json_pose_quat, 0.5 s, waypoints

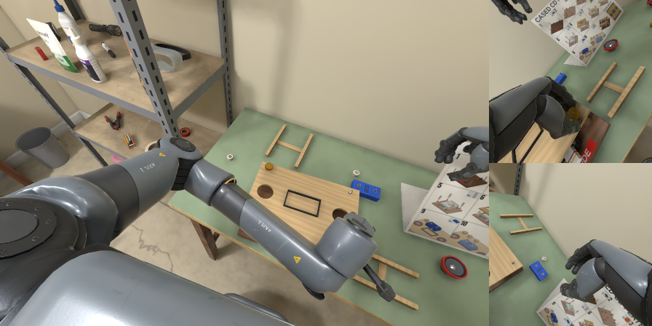R 536 -304 1107, -1 -1 -100, 97 26 -1, 30, tips 17 24 123, 26 70 124, 6 70 125, -13 40 67. L 361 -161 931, -1 0 -100, -88 47 1, 28, tips 17 -24 123, 26 -69 125, 6 -69 125, -13 -40 65. Base. Camera 120 26 1492, 57 20 -80, 34 -94 0
{"right": {"position": [0.536, -0.304, 1.107], "rotation": [0.001, -0.609, -0.794, 0.008], "gripper": 0.030, "thumb": [0.017, 0.024, 0.123], "index": [0.026, 0.070, 0.124], "middle": [0.006, 0.070, 0.125], "ring": [-0.013, 0.040, 0.067]}, "left": {"position": [0.361, -0.161, 0.931], "rotation": [0.004, 0.513, -0.859, -0.001], "gripper": 0.028, "thumb": [0.017, -0.024, 0.123], "index": [0.026, -0.069, 0.125], "middle": [0.006, -0.069, 0.125], "ring": [-0.013, -0.040, 0.065]}, "base": [0.000, 0.000, 0.000]}

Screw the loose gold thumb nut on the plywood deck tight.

{"right": {"position": [0.536, -0.305, 1.106], "index": [0.026, 0.069, 0.124], "ring": [-0.013, 0.040, 0.066]}, "left": {"position": [0.360, -0.162, 0.928], "rotation": [-0.001, 0.645, -0.764, -0.003], "thumb": [0.017, -0.025, 0.123], "index": [0.025, -0.069, 0.125], "ring": [-0.013, -0.041, 0.066]}}
